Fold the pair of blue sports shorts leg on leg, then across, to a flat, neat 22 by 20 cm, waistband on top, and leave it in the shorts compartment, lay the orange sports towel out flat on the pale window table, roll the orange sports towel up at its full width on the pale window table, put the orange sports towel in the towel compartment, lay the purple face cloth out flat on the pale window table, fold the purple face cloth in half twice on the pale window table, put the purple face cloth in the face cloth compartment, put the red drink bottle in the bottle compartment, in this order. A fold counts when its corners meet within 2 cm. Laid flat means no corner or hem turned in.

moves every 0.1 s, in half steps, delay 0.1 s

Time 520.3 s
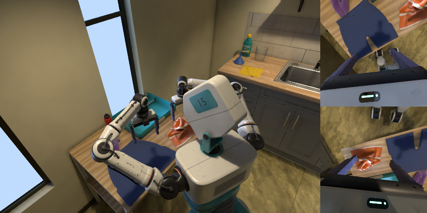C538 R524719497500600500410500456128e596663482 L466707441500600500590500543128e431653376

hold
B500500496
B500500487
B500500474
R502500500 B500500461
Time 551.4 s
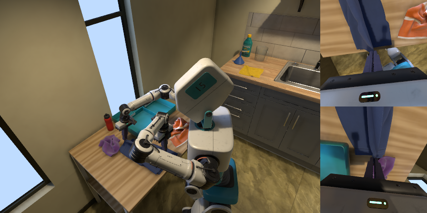C538 R419762492483598495435485426005e498687527 L492746450500600499566500575003e469659381

R514522518493500504500 L528546531
R514524518491500504500 L526546531e508514545
R513526515491500504500 L523550526
R511528513491500504500 L521554525
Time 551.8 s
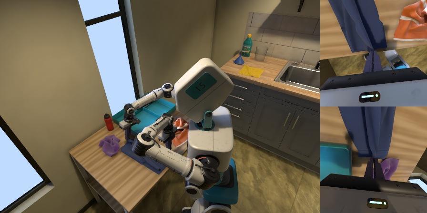C538 R422767496480597488436478426005e503690535 L498756457500600499566500575003e471663392

R508528510493500504500 L518556521
R506528510493500504500 L513556515
R504530507491498504500 L509558512
R505530505491498504500 L508556510
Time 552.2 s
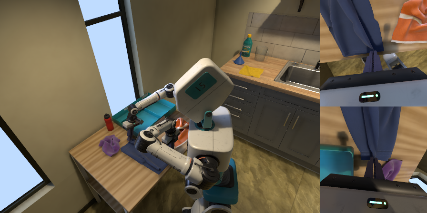C538 R424773498477596483437472428005e507694540 L502768462500600499566500575003e472670401

R501518504 L505534505
L501510502
hold
R500500498 L500500498
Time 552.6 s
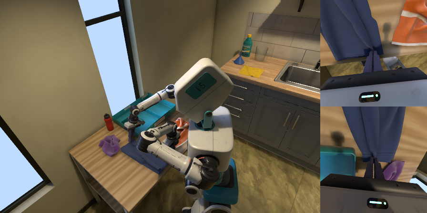C538 R425777499475594478438468428005e509697542 L503776463500600500566500575003e472675404

hold
L500500500
R500500502
R501504504 L505506503
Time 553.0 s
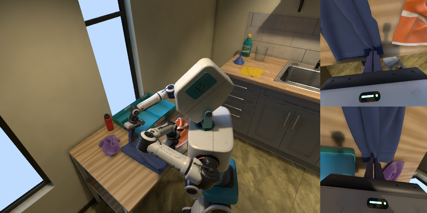C538 R425777499475595479438468428005e509697542 L503776463500600500566500575003e472674404

R503506505 L508512508e507502514
R503508505 L510514510
R501508504 L510514509
hold
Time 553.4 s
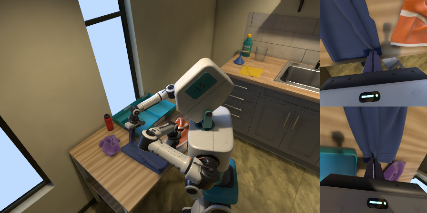C538 R426779500476595478438468428005e510698542 L505779465500600500566500575003e473675407

R500502502 L504502501
L502500500
hold
R500500500500500500521 L500502500500500500527
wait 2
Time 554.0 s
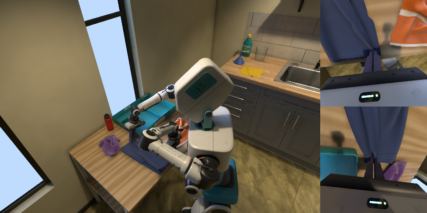C538 R426779500476595478438468428005e510698542 L505779465500600500566500575003e473676408

hold
R498500500
L500500500
R500500500
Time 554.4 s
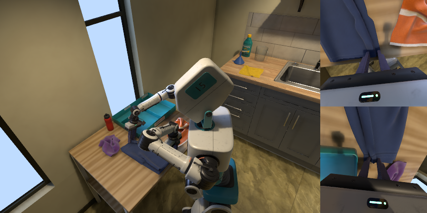C538 R425779500476595478438468428026e510698542 L506780465500600500566500575030e473676408

hold
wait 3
R506474508 L503478505
R513450513 L508454510
R517440514 L506446508
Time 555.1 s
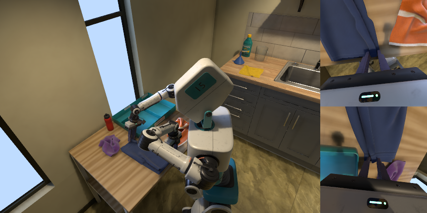C538 R426775501475594478438468428026e511697543 L506776466500600500566500575030e474675408

R520442513 L500448502
R522444513e525470518 L496450499
R526446512e523468516 L495450497
R528446513 L492450492e499472477
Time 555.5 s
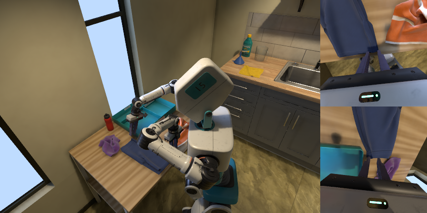C538 R431762504475594478438467428026e516691547 L506764466500600500566500575030e474670405

R529446515 L486448489e498470475
R529446515 L483448486e497472470
R529454515 L482454481
R518472510 L488472489
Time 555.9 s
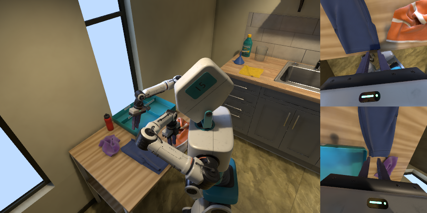C538 R438750507475594479438467428026e522685551 L503753464500600500566500575030e473664399

hold
R500500500 L500500500
hold
R497502497500500498490 L500504500500500500489
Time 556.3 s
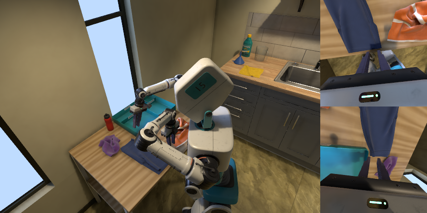C538 R439748508476595478438468428026e525684553 L502751462500600500566500575030e473662396

R477516482509502496500 L501524502
R458532468518502492482 L505544505500500500479
R453542464521502488500 L505552505
R460544470521502488494 L503550505500500500470
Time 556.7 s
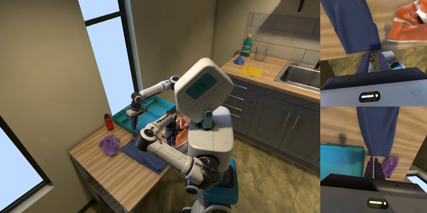C538 R433753504480597487436477427006e516683547 L503757463500600500566500575030e473665398

R472546481521502490500 L503550503
R482550488519502490500 L501550502
R487556493513502489500 L501550502e501518515
R493562496509500490500 L502550500
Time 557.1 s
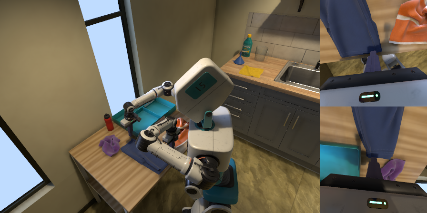C538 R427764500489599501434494425000e502685533 L503768464500600499566500575000e472670402

R494564501509500490500 L500548500
R496562501508500492500 L500544500
R498540500503500495500 L500526500
hold
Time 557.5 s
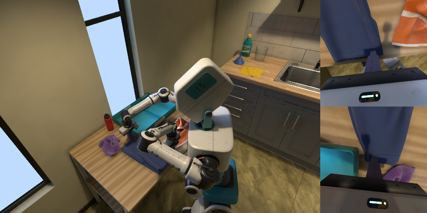C538 R426777499497600507433503425000e496692525 L503779464500600499566500575000e472675405

hold
hold
hold
R500502502 L500502500
hold
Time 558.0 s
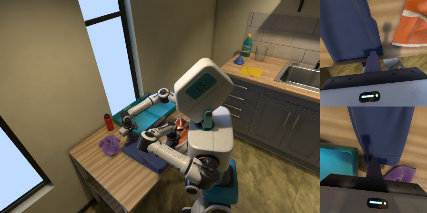C538 R426778499497600507433503425000e495693524 L503779464500600500566500575000e472676406

R500502500 L500504500
R500502500
L500504500
R500502500 L500504500
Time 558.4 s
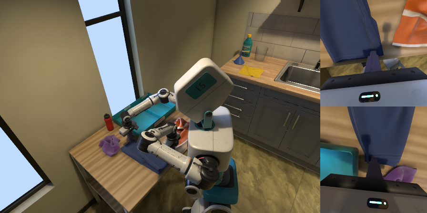C538 R426778500497600507433503425000e495693524 L503779464500600500566500575000e472676406

L500504500
R500502500 L500504502
R501502502 L503504503
R505502505 L507502506
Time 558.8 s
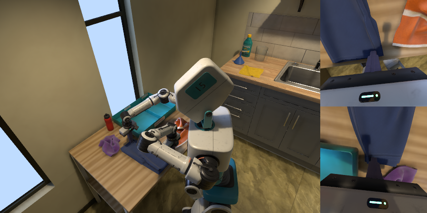C538 R426778500497600507433503425000e495694524 L503780464500600500566500575000e472677406

R506502508 L507502506
R504502507 L507502506
R505502505 L506502508
R507502506 L506504508
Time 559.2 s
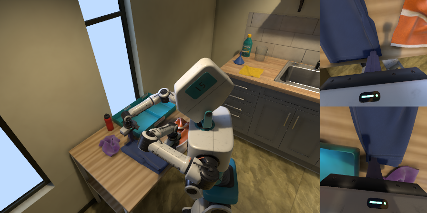C538 R427779501497600507433503425000e496694525 L505781465500600500566500575000e473678408

R506502508 L509504506
R506502508 L509504506
R506502508 L506504508
R504502507 L506504508
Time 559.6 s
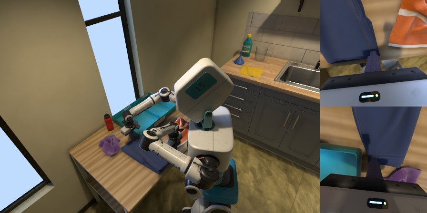C538 R429779503497600507433503426000e497693527 L507782467500600500566500575000e474678410

R504502507 L506502508
R507504506 L507502506
L505502503
hold
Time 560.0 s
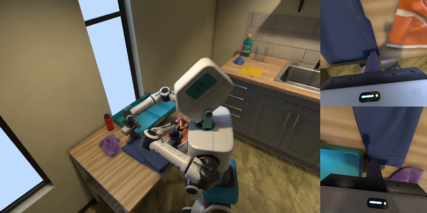C538 R430780504497600507433503426000e498693529 L508782468500600499566501575000e475679411

R500500500
hold
R500494500 L500496500
R500468500 L498460500e486502480
R500440500 L493422496502500500510
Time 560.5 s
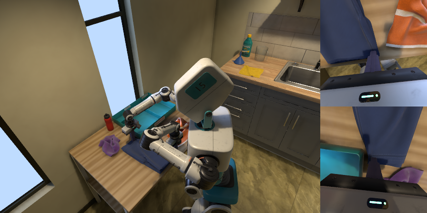C538 R430779504497600507433503425000e498693529 L508780468500600499566501575000e475679411

R499440498500504500500 L487420493502502500506
R499458498500510500510 L486434491502506500512
R498474500498520500500 L480448487504510499500
R498482500498526500517 L475456486506514499521
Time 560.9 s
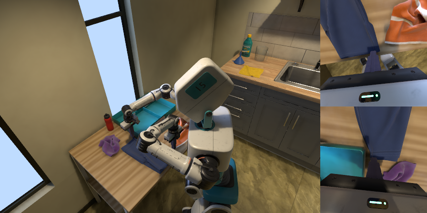C538 R430767504497600507429503429000e499688530 L505764467500600502569499573008e472674404

R497486497498530500500 L469462483506516499500
R497488495496530499509 L464466479506518499509
R497490495496530499500 L458470476506518499500
R497490497498530500507 L454472475506516499510
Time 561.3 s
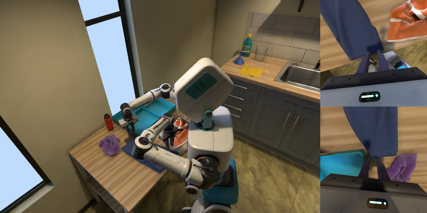C538 R429764503499600505415502447025e499687529 L498756463501600508578495563030e468671393

R499492496498530500500 L451476474506516499500
R499494496496530501508 L449478474508518500509
R497494497496530501500 L449480474508516500500e492500439
R497494497498530500508 L447480473506516499509
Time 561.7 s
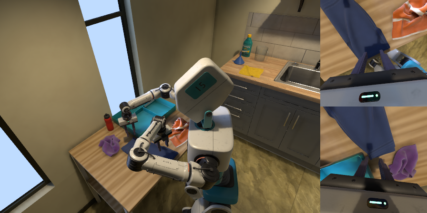C538 R429763502500600502405500468040e498686528 L487750457503599514585490552049e464672378

R497496495498530500500 L449482474506516499500
R497498497496530499500 L451484474508516500503
R497500497496530499500 L452484477508516502500
R499502498499530498500 L454486479509516504500
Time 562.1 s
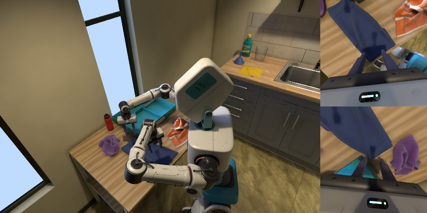C538 R428762502501600500400501492048e498686527 L476746451505598519591487540060e463673365

R499504498499530498500 L455486479511516507500
R499504498499530496503 L454486479511516507500
R499504498499530496500 L453486483511514507500
R498506500499530496500 L452488485511514507500
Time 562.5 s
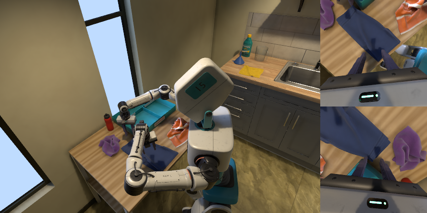C538 R427762501503600499401503515048e497687526 L465743446504596526596489527060e463677355

R498508500499530496500 L452488485511516507500
R497510497499530498500 L450488486511516505500e507508469
R497512497499530498500 L450490486511514505500e507510471
R499512498499530496500 L450490486511514507500
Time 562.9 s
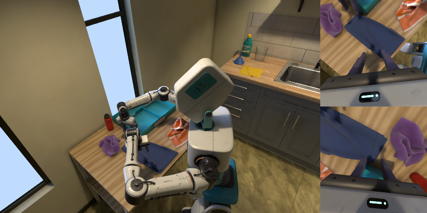C538 R427764501505600497408506538051e495688524 L454740443504594534598491514060e464680347

R498514500499530496500 L450492486511516507500
R499516498499528496500 L449494488511516507500
R498516500499528498500 L449496490513514507500
R498516500499528498500 L451498489511514505500
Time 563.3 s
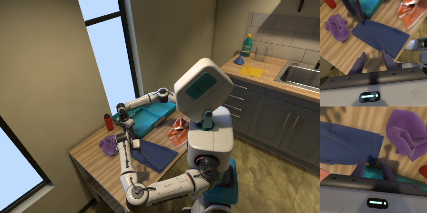C538 R427768500508600494419510558051e494691521 L443739440504591542600494502060e465684342

R500510500500518498500 L471498493507508504500
hold
R500500500500500500500 L500500500500500502500
L500500500
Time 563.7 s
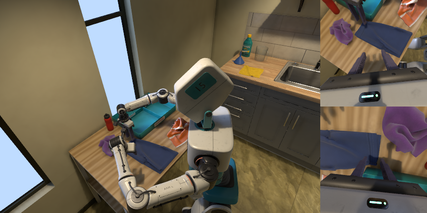C538 R427769500508599493426511566051e494692521 L438738439505589546600497496060e465687340

hold
R500502500
R500514500
R500528500
